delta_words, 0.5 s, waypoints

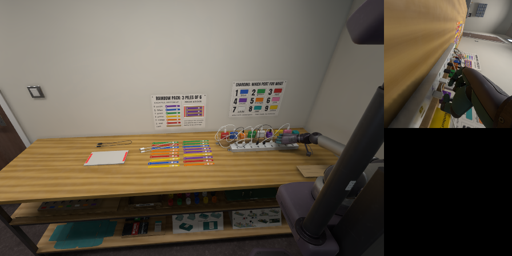R 628 752 1055, -17 53 83, -98 -3 -18, 11, tips 18 29 107, 18 66 108, 7 43 74, -10 40 65, -21 39 59. Base. Camera 823, 0 52 85, 100 0 0

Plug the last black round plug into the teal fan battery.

R left 49 up 49 near 6 tipnear 12 ccw 36 tipright 17 open 1t500499500i500500501m500500499r500500500l500500500 B500500500
